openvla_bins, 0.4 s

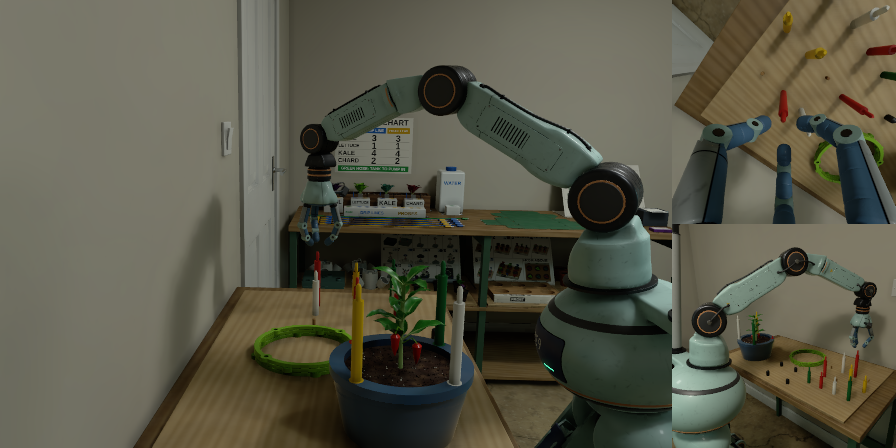R -45 38 1440, -2 98 18, 24 18 -95, 34, tips 0 -25 147, 21 13 147, -22 13 146. Base. Camera 1257, 2 -98 -19

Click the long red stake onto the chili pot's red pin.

128 130 129 129 127 127 62 128 128 128 128 128 128 128 128 128 128 128 128
